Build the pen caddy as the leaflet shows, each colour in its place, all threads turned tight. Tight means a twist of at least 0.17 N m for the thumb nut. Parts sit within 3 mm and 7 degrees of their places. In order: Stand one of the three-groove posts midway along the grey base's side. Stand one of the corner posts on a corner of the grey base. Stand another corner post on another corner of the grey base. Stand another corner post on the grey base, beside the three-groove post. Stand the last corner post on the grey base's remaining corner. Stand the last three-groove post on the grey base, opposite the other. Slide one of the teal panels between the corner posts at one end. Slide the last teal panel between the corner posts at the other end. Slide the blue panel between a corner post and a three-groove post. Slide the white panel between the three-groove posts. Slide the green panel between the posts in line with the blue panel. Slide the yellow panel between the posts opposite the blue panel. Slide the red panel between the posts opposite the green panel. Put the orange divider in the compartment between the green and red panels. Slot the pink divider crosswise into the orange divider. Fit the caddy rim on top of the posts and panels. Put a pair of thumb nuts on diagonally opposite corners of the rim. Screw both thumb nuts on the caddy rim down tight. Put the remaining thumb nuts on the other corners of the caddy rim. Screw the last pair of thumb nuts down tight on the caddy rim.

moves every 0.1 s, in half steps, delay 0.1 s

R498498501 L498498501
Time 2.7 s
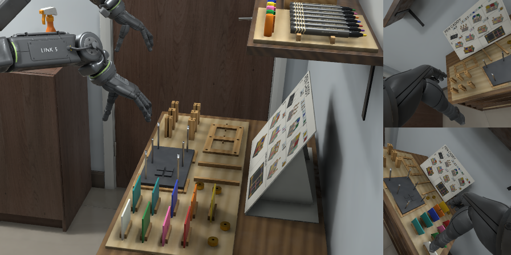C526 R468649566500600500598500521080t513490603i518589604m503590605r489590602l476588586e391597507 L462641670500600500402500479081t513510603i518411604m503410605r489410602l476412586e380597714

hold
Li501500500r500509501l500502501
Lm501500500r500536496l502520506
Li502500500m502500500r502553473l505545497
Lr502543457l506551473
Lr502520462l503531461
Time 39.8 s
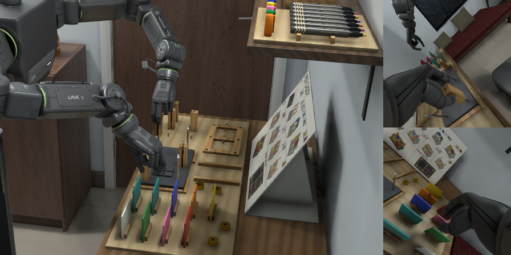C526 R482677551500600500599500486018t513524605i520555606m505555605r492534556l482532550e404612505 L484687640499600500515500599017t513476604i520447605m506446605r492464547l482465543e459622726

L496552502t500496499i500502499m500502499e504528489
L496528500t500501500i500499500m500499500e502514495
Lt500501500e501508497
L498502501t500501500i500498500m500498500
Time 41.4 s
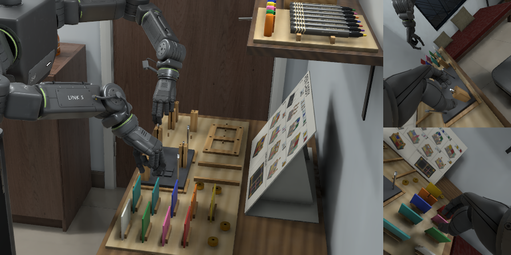C526 R482677551500600500599500486018t513524605i520555606m505555605r492534556l482532550e404613505 L484684644500600500515500599032t512483604i520438605m506438605r492466555l482467550e456621729

L529498651
L529510656
L528518654500500500500
L524532630
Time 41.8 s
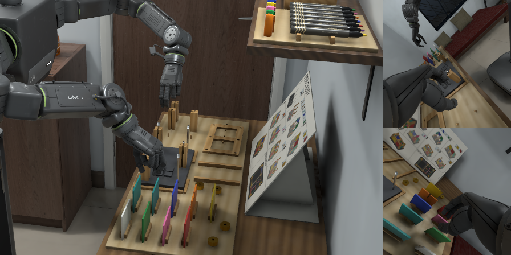C526 R482677551500600500599500486018t513524605i520555606m505555605r492534556l482532550e404613505 L489681666500600500515500599033t512483604i519438605m506438605r492466556l482467550e445621741

L517548591e475510518
L508550551
L504534523
hold
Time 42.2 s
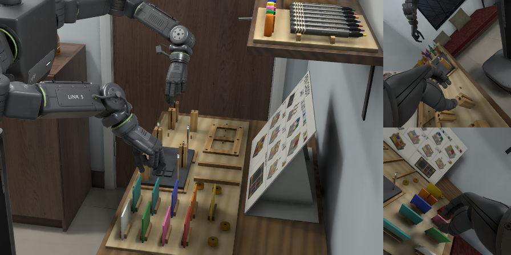C526 R482677551500600500599500486018t513524605i520555606m505555605r492534556l482532550e404613505 L492688683500600499515501599033t512483604i519438605m506438605r492466556l482467550e440623745

hold
hold
L496500502
L498504501
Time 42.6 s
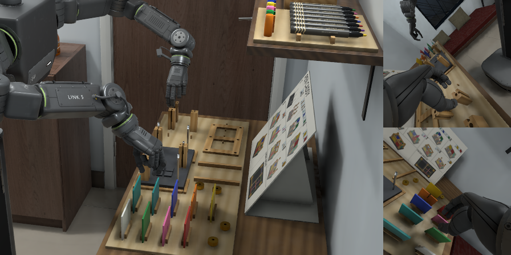C526 R482677551500600500599500486018t513524605i520555606m505555605r492534556l482532550e404613505 L493690684500600500515500599033t512483604i519438605m506438605r492466556l482467550e440623745

L498524501500498500500
L497546499t501497500i500503500m500503500
L497560499t501495500i500505500m500506500
L497560499501498497500t500495500i500505500
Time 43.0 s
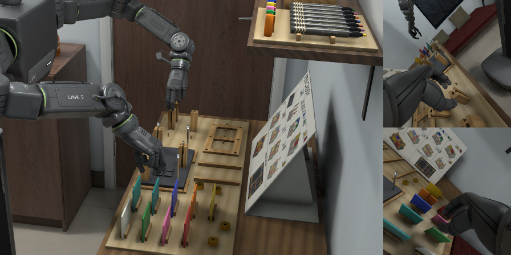C526 R482677551500600500599500486018t513524605i520555606m505555605r492534556l482532550e405613505 L492693684499600500514500599031t512483604i519439605m505439605r492466556l482467550e440625745

L497544499t500495500i500505500m500506500
Lt500496500i500505500
Lt500499500i500501500m500501500
L498502501500500500500t501492498i500503499m500504498r500500499l500500499
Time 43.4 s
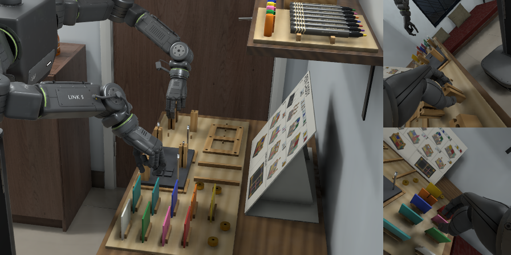C526 R482677551500600500599500486018t513524605i520555606m505555605r492534556l482532550e404613505 L493701684500600500513500599020t513478605i520445606m506445606r492466556l482467550e441628743

L498500501t502483494i499507497m499508496r500500497l500500498
Lt502479492i499510496m499510495l501500498
L497482499i499510497l501500498
L497454499t502480493i499511497m500511496r500500498l501500498
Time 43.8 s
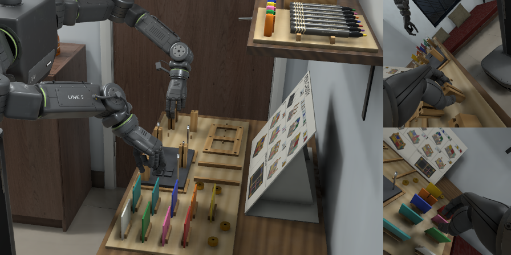C526 R482677551500600500599500486018t513524605i520555606m505555605r492534556l482532550e404613505 L493702684500600500513500599017t513475604i520446605m505446605r492466553l482467548e441628743

L497416499r500500498
L498382501t501480493r500500498l500500498e483456516
L502366486
L510366458t501481493i498509497m499509496r500500498l500500498
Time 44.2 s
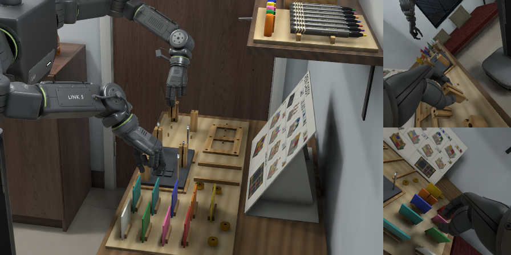C526 R482677551500600500599500486018t513524605i520555606m505555605r492534556l482532550e404613505 L493688684501600500513500599017t513476604i520446605m506447605r492466551l482467546e439624745

L518394424t502482494r500500498
L528432388t502483495i499508498r500500498l500499498
L536468365499500503500r500499498e587486421
L540488350m500508497e595492404
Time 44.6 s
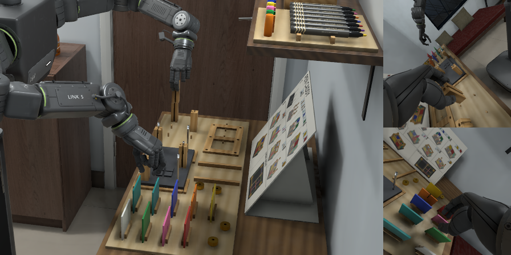C526 R482677551500600500599500486018t513524605i520555606m505555605r492534556l482532550e405613505 L496672671500600501513499599017t513476604i520446605m505447605r492466549l482466544e444618742

L539496348e589492396
L537498349497500499500t501484495r499499499l500499499e582500390
L531504370t501485495i499507497m499507497e565500400
L522512402t501486496i499507498r500499499
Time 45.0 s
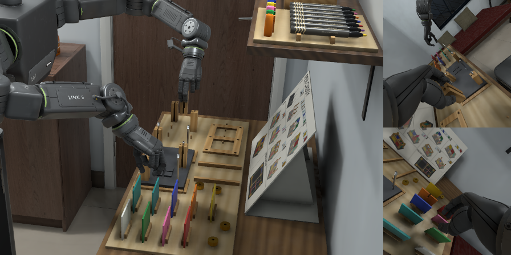C526 R482677551500600500599500486018t513524605i520555606m505555605r492534556l482532550e405613505 L503671647499600500513500599017t513476604i520446605m506446605r492465547l482465543e459617726

L514516439i499506498r500499500
L506514471t501484495i499508498m499508497
hold
Lt501483495
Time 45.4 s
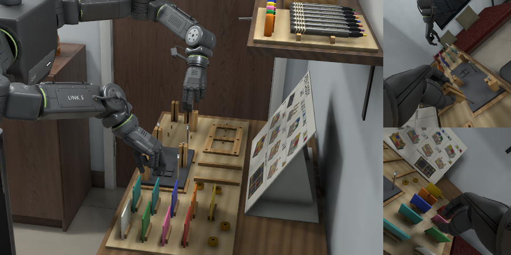C526 R482677551500600500599500486018t513524605i520555606m505555605r492534556l482532550e404613505 L506673637499600500513500599017t513476604i520446605m505446605r492464547l482465542e465618716

Lm500508497
hold
L496500502500502500500t501485495
L498502501500506500500
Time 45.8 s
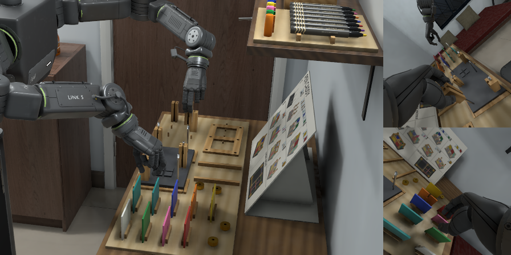C526 R482677551500600500599500486018t513524605i520555606m505555605r492534556l482532550e404613505 L506673637499600499513501599017t512476604i520446605m505446605r492464547l482465542e465618716

L498506501499508498500
L498510501499508498500
L498512501
L498514501500502500500
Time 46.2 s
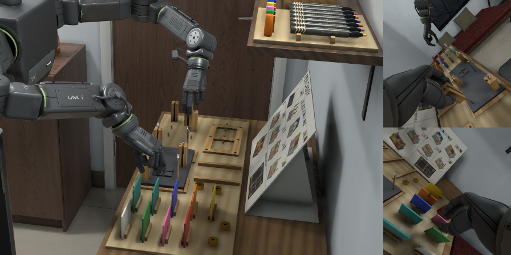C526 R482677551500600500599500486018t513524605i520555606m505555605r492534556l482532550e404613505 L506675636500600499517501598017t512476604i520446605m505446605r492464547l482465542e465619715

L498514501
hold
hold
hold
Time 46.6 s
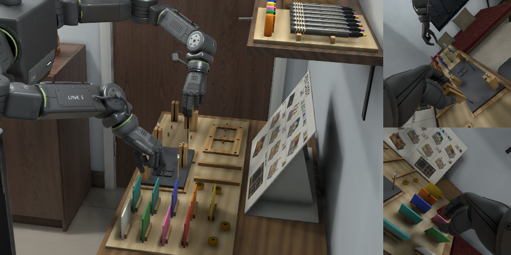C526 R482677551500600500599500486018t513524605i520555606m505555605r492534556l482532550e404613505 L506677636500600499518501598017t512476604i520446605m505446605r492464547l482465542e465620715

hold
L496526502
L496552502
L496578502
L497588503e502542486
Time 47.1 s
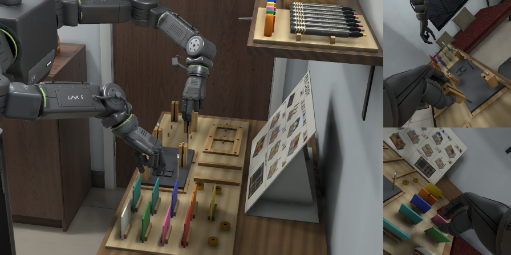C526 R482677551500600500599500486018t513524605i520555606m505555605r492534556l482532550e404613505 L506682636499600499518501598017t512476604i520446605m505446605r492464547l482465542e465622714

L497586503500498500500
L496576502t502488497i499506498m500506498
L496552502t501496499i500502499m500502499
L498530501t500501500i500499500m500499500
